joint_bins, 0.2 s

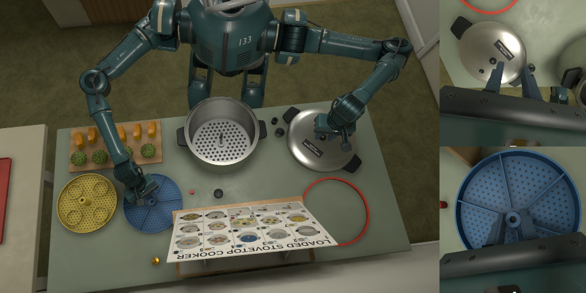R joints 86 38 -103 70 -81 50 -16, 619 -206 809, 29 30 -91, 71 -71 -1, 26. L joints 138 77 -120 116 -73 101 -142, 360 360 1020, 0 -1 -100, 1 -100 1, 32. Torso joints 332. Base. Camera 777 60 1962, -34 -4 -94, -13 99 1

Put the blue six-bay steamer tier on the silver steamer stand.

140 132 131 135 130 140 132 35 128 128 128 128 128 128 128 73 128 128 128 128
